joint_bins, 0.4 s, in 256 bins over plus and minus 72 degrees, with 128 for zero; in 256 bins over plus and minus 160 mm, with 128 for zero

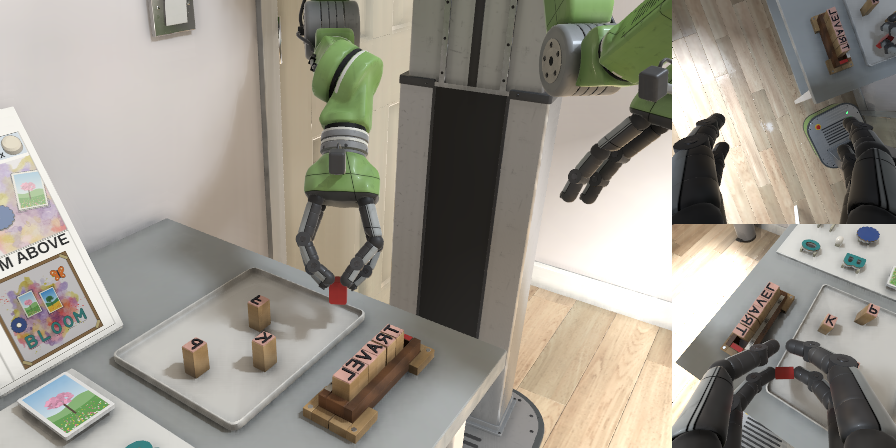R joints -34 -38 50 84 154 71 -99, 442 19 87, 53 25 -81, 42 -91 0, 6, tips 18 -12 146, 18 10 145, -18 18 147, -18 -17 147. L joints 36 -32 53 106 125 162 143, 364 323 209, 26 -14 -96, -47 -88 0, 126, tips 18 74 147, 18 -74 147, -18 -74 147, -18 74 147. Torso joints 798. Camera 1004 335 485, -78 -44 -45, -50 87 0

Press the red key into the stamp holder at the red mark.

100 156 129 105 79 163 183 27 128 128 128 128 127 129 128 127 127 128 129 128 128 128 128 128 128 128 128 255 128 128 128 128 128 128 128 128 128 128 128 128 128
